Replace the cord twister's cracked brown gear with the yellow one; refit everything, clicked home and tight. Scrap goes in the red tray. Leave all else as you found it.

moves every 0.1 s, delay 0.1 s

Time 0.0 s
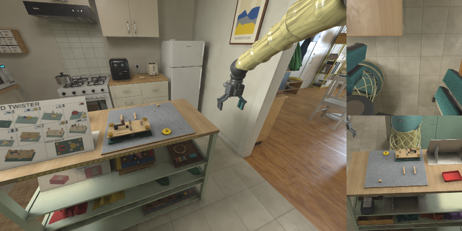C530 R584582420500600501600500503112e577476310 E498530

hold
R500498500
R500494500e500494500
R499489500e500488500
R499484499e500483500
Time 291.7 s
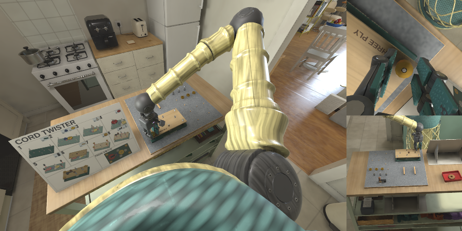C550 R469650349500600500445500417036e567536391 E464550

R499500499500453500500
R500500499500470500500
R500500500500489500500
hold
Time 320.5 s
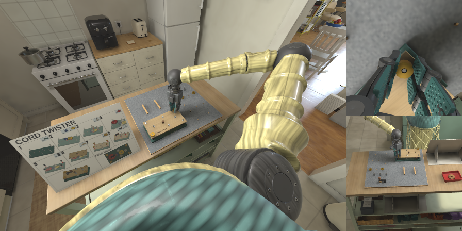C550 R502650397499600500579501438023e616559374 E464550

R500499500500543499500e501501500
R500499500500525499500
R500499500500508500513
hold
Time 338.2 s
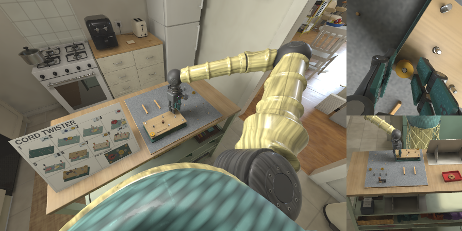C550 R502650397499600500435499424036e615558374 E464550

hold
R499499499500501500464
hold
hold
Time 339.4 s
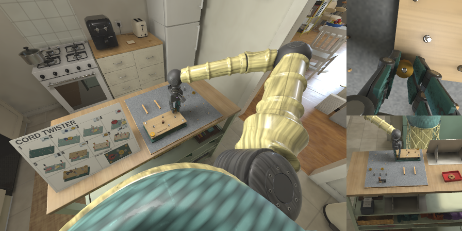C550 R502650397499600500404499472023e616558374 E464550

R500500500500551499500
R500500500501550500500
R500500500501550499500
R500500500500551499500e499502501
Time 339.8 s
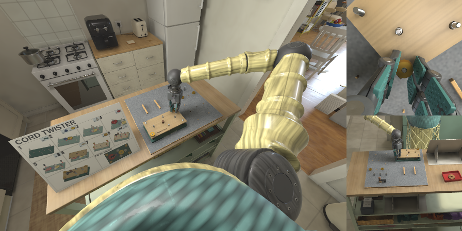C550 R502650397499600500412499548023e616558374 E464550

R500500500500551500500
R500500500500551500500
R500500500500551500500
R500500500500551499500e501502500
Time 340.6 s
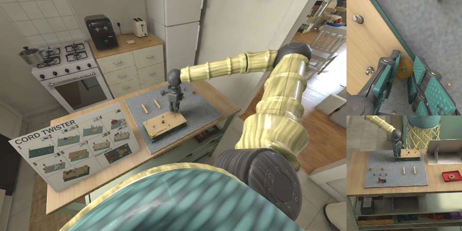C550 R502650397499600500545500589023e616558374 E464550

R500500500500551500500
R500500500500551500500
R500500500500550500500e500502500
R500500500500551500500
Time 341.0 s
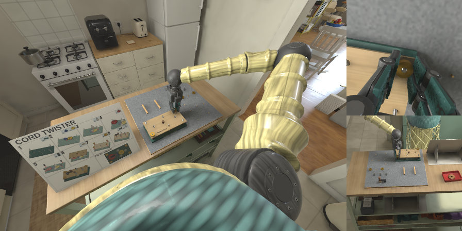C550 R502650397499600500595501531023e616558374 E464550

R500500500500551500500
R500500500500550500500e500501500
R500500500500550500500
R500500500500540500500
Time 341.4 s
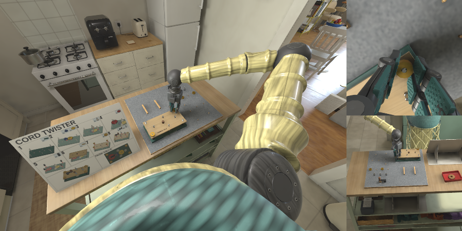C550 R502650397499600501590501456023e616559374 E464550

R500500500500520500500
hold
hold
R499500500500513500500
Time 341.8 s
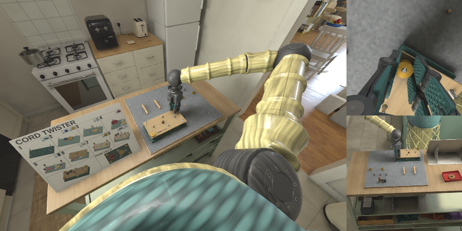C550 R502650397499600500569501427023e616559374 E464550

R499500500500525499500e500502501
R499500500500529499500
R500500500500528500500
R500500500500519500500
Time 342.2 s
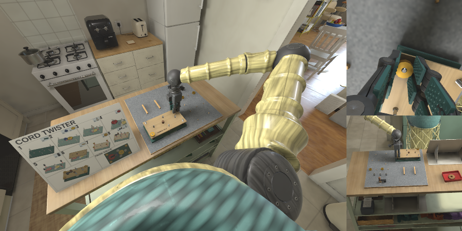C550 R502650397500600500545500411023e616559374 E464550

hold
hold
hold
R499500500500502500516
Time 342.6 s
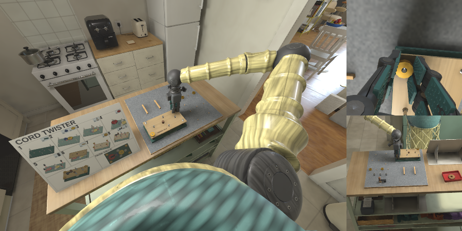C550 R502650397499600500531500405023e616559374 E464550

hold
hold
hold
R500499499
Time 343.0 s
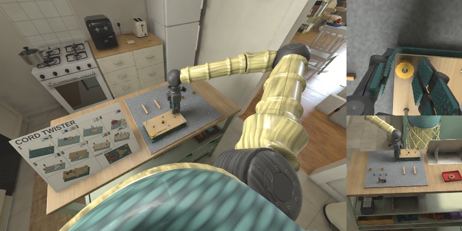C550 R502651397499600500530500405039e616559374 E464550

hold
hold
hold
R500489500
R500480501500497500500
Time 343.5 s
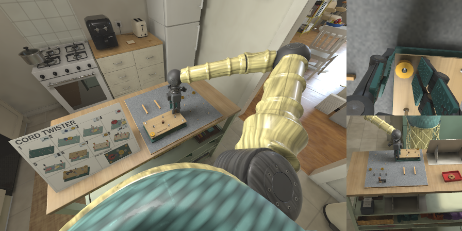C550 R502650397499600500530500405039e616559374 E464550

R502478507500483500500
R505483514500469500503
R506490518500462500500e504501497
R506495519500459500500e504505498
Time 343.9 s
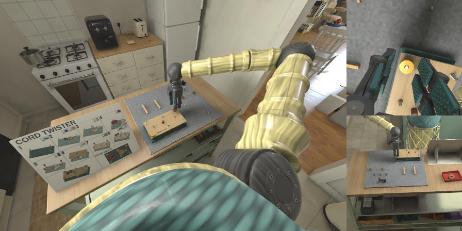C550 R503642400499600500552501415040e618558373 E464550

R506498519500458500500
R506499519500458500500
R507501519501458500500
R507503519501458500500
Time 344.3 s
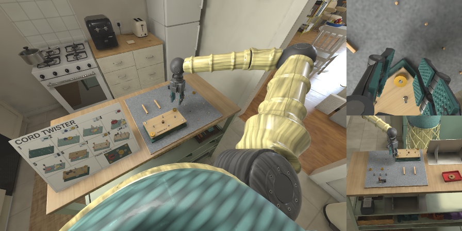C550 R506641409499600500593501462042e619558372 E464550

R507504520500458500500
R506505520500458500500e498504502
R506506519501458500500
R507507519501458500500
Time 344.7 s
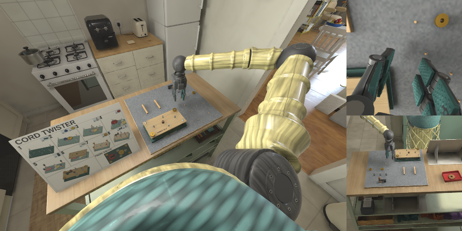C550 R509643418499600500597501525042e618559372 E464550

R507508519500458500500
R506509518500458500500
R506509519501458500500
R506509519501458500500e498504502
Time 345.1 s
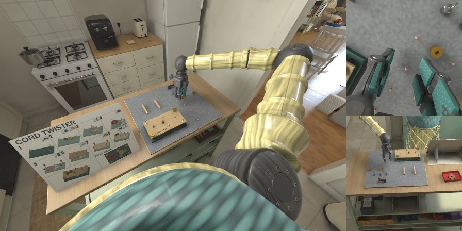C550 R513646426499600500562501578042e617559373 E464550

R506510519500458500500
R507510519500458500500
R506509519501458501500
R506509518501460501500
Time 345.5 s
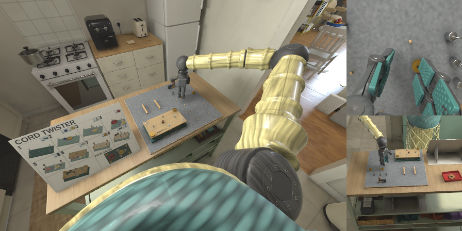C550 R516651435499600500502501600042e615560375 E464550

R506507515501467500500e498504502
R503505511501476500500
R501503505501487500500
R500499501
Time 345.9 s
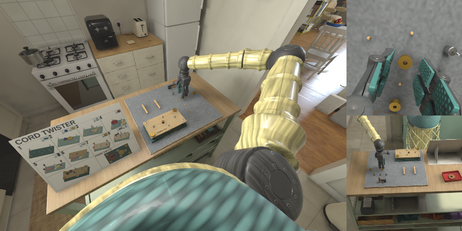C550 R518655442499600500454500589042e613561376 E464550

hold
hold
R499510499
R499519499
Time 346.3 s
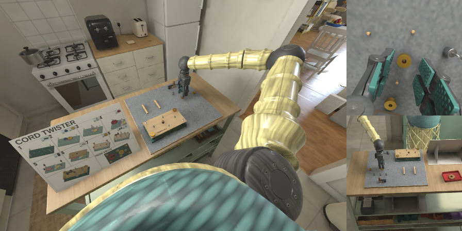C550 R518655442499600501451499587042e613561376 E464550

R499520499
R499515499
R500508499
R500502499500500500500
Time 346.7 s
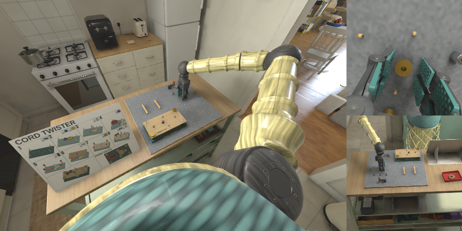C550 R518663442499600501451499587042e611562377 E464550

hold
R499499499500500500460
R499499499500500500460
R500499499500500500460
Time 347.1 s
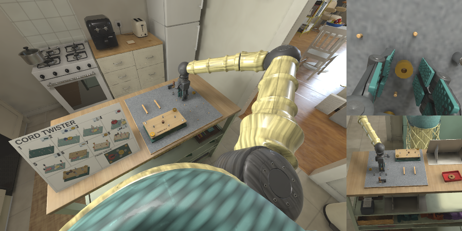C550 R518663442499600500451499587040e611562378 E464550

hold
hold
R499499500
hold
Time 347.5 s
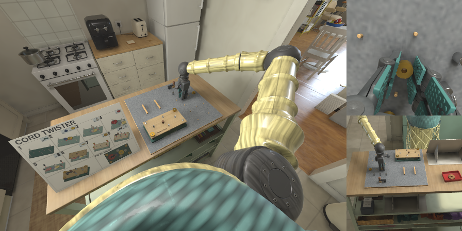C550 R518663442499600500451499587023e611562378 E464550

hold
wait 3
R499489499
R498479497500498500500
R490475488500489500500e504497497
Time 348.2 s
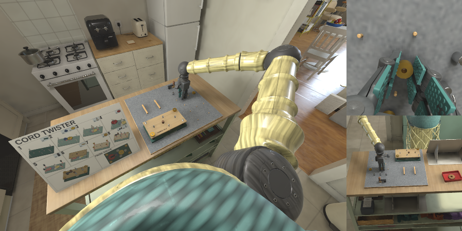C550 R518662442499600500451499587023e612562377 E464550

R481477477500479499500e501497499
R473482468500471499500
R467486463500465500500
R466489460499462500500
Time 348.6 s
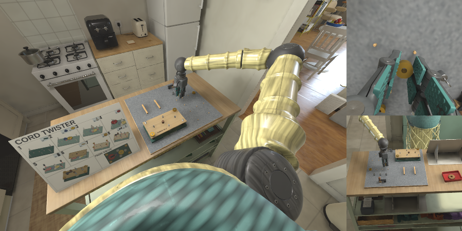C550 R511652433499600501428499569023e612560377 E464550

R466490459499462500500e488495507
R466490460499462500500
R467491460499462500500
R466490460499462501500
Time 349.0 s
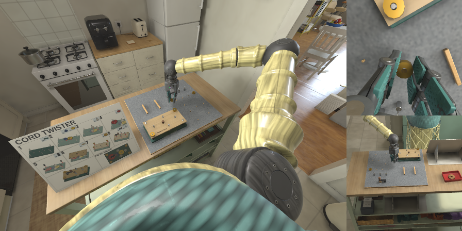C550 R496648416500600501402500518023e606557380 E464550

R466490459500462501500
R466491460500462500500e474491511
R466492460499462500500e470494512
R465494459499462500500e468492512
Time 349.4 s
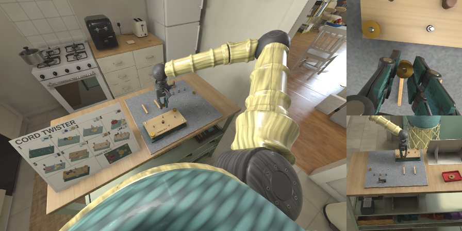C550 R481644399499600501408500461023e596551385 E464550

R465496460500462501500e465489511
R466496460500462501500e463492511
R467495461499463500500e461491510
R473497469499470500500e468494508
